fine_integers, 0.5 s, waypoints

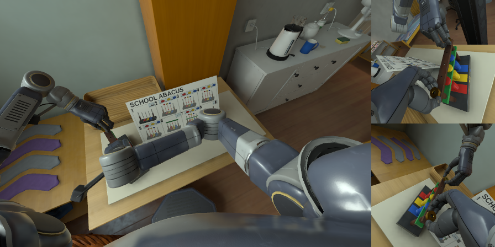R 294 181 191, 0 0 -100, 84 54 -1, 19, tips 15 30 124, 24 63 125, 6 65 125, -10 40 59, -21 40 53. L 460 272 190, 1 0 -100, 37 93 0, 20, tips 17 -30 124, 23 -64 124, 5 -64 124, -9 -40 58, -21 -40 53. Base. Head -11 57. Camera 102 -10 690, 53 -11 -84, -20 -98 0
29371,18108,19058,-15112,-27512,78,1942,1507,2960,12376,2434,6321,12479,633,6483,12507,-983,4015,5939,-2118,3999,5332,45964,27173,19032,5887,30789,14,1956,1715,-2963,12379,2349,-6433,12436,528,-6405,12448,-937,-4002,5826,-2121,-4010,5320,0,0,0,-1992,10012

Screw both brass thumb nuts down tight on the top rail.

29463,18017,19194,-17991,-25758,47,413,1707,4831,11770,2253,5504,12217,609,5380,12023,-984,4113,5697,-2113,4092,5171,45925,26976,19101,9136,30018,1,457,1552,-4865,11769,2243,-5704,12229,628,-5610,12153,-1037,-4099,5707,-2129,-4132,5157,2,-15,1,-2020,10013
